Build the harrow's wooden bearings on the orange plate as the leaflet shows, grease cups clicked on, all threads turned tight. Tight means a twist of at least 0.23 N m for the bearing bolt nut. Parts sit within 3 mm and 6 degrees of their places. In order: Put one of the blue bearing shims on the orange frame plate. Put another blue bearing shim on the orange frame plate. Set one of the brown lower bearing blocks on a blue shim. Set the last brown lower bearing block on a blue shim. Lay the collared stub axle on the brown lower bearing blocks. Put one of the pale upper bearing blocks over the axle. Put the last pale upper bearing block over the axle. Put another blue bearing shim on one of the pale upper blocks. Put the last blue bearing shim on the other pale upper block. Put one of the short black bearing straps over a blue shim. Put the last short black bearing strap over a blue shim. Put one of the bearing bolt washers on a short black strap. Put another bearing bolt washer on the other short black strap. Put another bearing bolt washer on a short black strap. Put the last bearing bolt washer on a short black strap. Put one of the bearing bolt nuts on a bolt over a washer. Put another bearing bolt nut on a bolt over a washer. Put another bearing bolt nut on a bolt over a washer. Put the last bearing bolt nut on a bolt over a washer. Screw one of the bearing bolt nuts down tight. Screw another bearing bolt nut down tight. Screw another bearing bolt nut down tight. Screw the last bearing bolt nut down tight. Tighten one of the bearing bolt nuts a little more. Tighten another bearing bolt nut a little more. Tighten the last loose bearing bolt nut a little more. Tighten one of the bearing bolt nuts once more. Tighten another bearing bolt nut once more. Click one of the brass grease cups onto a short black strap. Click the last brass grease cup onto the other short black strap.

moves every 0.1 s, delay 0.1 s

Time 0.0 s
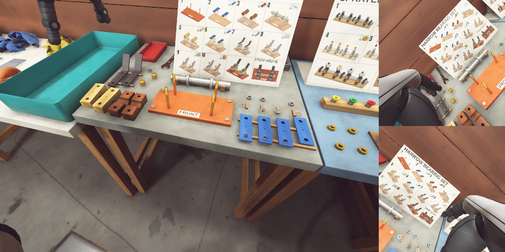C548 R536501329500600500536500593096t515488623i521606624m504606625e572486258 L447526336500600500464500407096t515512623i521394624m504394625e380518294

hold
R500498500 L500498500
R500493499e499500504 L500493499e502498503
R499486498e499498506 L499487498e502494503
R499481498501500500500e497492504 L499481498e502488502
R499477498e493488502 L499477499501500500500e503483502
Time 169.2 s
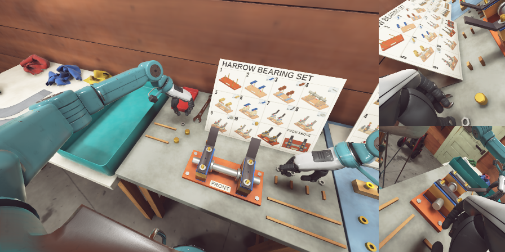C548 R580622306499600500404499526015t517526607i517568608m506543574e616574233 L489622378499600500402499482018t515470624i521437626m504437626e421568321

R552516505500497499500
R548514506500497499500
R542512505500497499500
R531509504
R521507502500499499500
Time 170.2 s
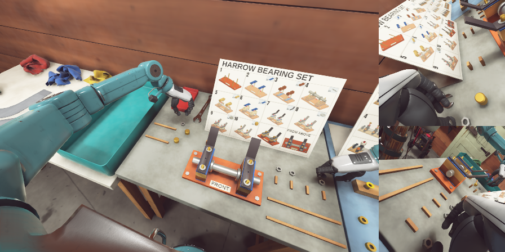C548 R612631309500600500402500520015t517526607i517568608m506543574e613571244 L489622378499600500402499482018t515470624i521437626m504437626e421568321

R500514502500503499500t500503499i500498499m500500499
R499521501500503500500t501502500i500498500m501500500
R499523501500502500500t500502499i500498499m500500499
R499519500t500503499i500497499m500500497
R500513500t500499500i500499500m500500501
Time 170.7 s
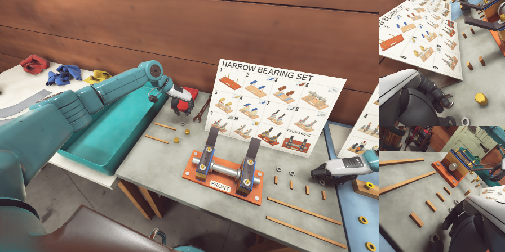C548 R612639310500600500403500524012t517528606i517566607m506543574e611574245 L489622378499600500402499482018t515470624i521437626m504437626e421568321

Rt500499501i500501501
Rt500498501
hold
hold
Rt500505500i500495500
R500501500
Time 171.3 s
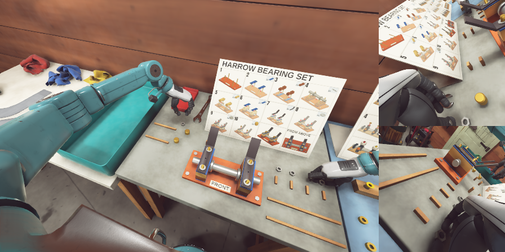C548 R612642310501600500403501524012t517528607i518566608m506543575e609575246 L489622378499600500402499482018t515470624i521437626m504437626e421568321

Ri500495500
Ri501495500
Rt500498499i500499499
Rt501500498i501497498m500500498
Rt501504497i501496497m500500497
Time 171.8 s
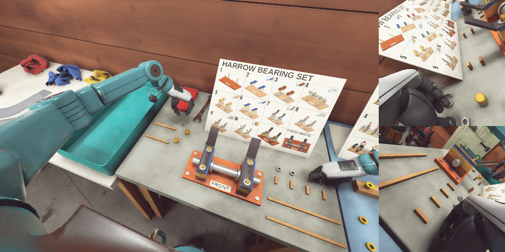C548 R612642310501600500403501524006t517531607i518561608m506543575e609575246 L489622378499600500402499482018t515470624i521437626m504437626e421568321

Ri501495498m500500497
Rt500506498i500495498m500500497
Ri501494498m500500497
Rm500500497
Rm500500497
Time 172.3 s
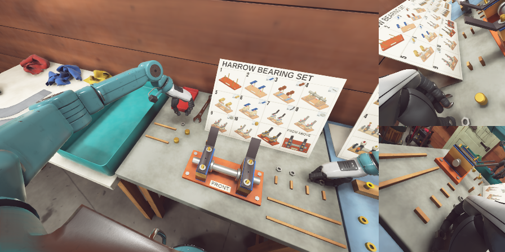C548 R612642310501600500403501524005t518532606i518560608m506543570e609575246 L489622378499600500402499482018t515470624i521437626m504437626e421568321

Ri501493497m500500497
hold
Rm500500497
R500498500
R500494500
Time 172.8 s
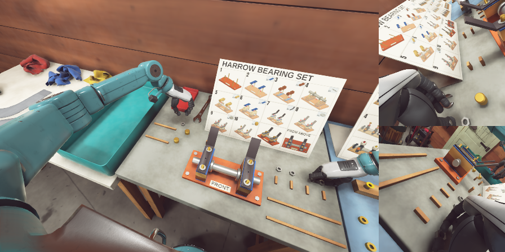C548 R612642310501600500403501524005t518532606i518560608m506543565e609575246 L489622378499600500402499482018t515470624i521437626m504437626e421568321

R500489500m500501498
R500485500
R500479500e509491493
R499473501e510488492
R488472502500501500500
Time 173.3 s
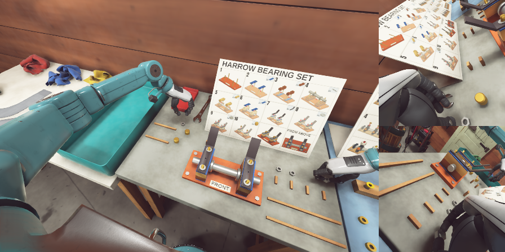C548 R612634310501600500403501524005t518532606i518560608m506544563e612573244 L489622378499600500402499482018t515470624i521437626m504437626e421568321

R471474504500502500500
R458478505500502501500
R452483506500502501500
R450487507500503501500
R449488507500503501500
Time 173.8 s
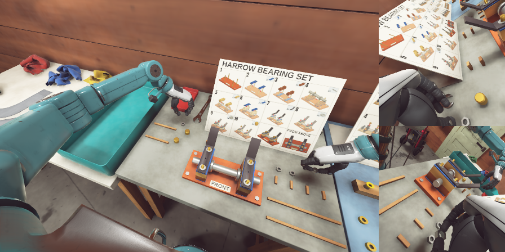C548 R593622312501600500404501527005t518532606i518560608m506544563e615571239 L489622378499600500402499482018t515470624i521437626m504437626e421568321

R449488507500503501500
R448489507e494502511
R448491507500502501500
R449492507500503500500
R452494507500503500500
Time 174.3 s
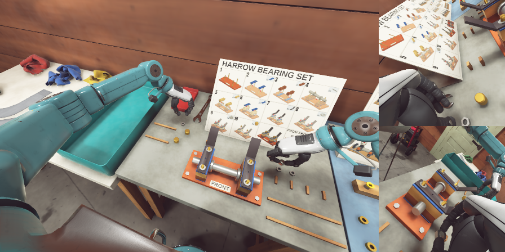C548 R566616316501600500405501532005t518532606i518560608m506544563e612573244 L489622378499600500402499482018t515470624i521437626m504437626e421568321

R456497506501502501500
R465500505
R474502503500501501500
R485501502500501500500
R493501501
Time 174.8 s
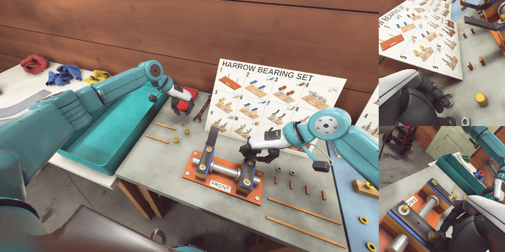C548 R547616318500600500406500535005t518532606i518560608m506544563e605576251 L489622378499600500402499482018t515470624i521437626m504437626e421568321

hold
hold
hold
R501501500
R501504499
R501505499
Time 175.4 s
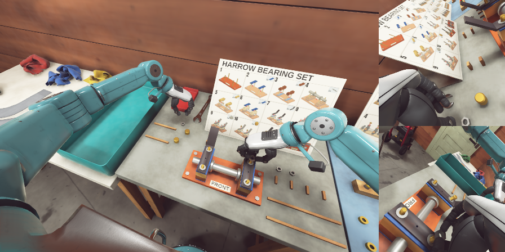C548 R546616319500600500406500535005t518532606i518560608m506544563e604577252 L489622378499600500402499482018t515470624i521437626m504437626e421568321

R500506500
R500505500
R500505500
R500505500
R500505500
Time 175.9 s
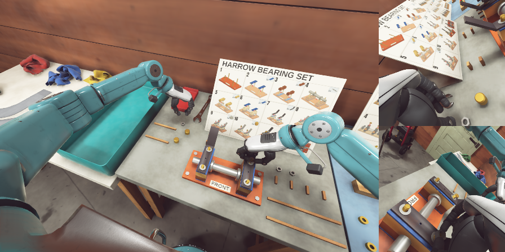C548 R546619318500600500406500535005t518532606i518560608m506544563e604578251 L489622378499600500402499482018t515470624i521437626m504437626e421568321

R500504500
hold
R500500500
hold
hold
hold
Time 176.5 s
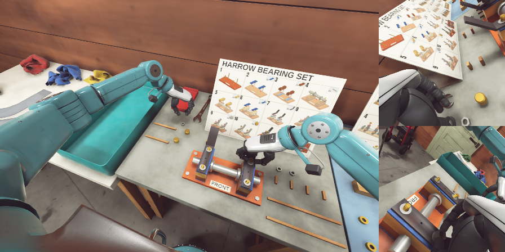C548 R546619318500600500406500535005t518532606i518560608m506544563e604578251 L489622378499600500402499482018t515470624i521437626m504437626e421568321

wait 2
R500499500t500503499i501496498
Rt500501500i500499500
R500498500t500499500i500501500
R501497500t500498500i500502500
R504489500500497500500t500497500i500502500
R510482501500493500500t500497500i500503500
R521485502500485500500t500497500i499504500m500500502
